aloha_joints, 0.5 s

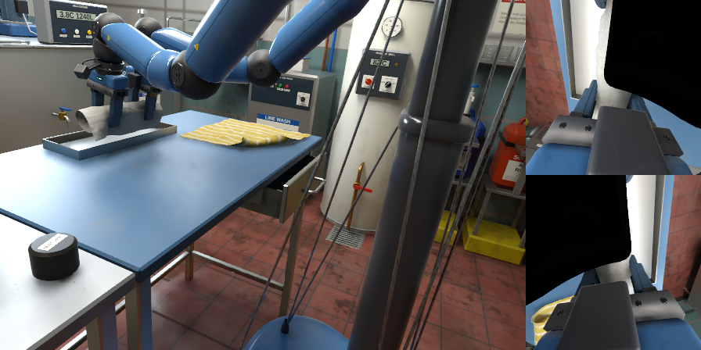R joints -17 36 72 -3 -98 -71, 650 -51 949, 17 -1 -99, 98 -4 17, 53. L joints -15 36 72 -2 -98 -79, 656 70 949, 17 -1 -99, -98 5 -17, 54. Torso joints 720. Base. Camera -92 743 1194, 36 -86 -37, -90 -42 10
[-0.262, 0.623, 1.251, -0.034, -1.708, -1.370, 0.57, -0.305, 0.620, 1.254, -0.059, -1.709, -1.237, 0.57, 0.720, 0.000, 0.000, 0.000]

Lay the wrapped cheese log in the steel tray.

[-0.242, 0.820, 0.853, -0.034, -1.495, -1.369, 0.54, -0.271, 0.819, 0.853, -0.052, -1.504, -1.266, 0.54, 0.720, 0.000, 0.000, 0.000]
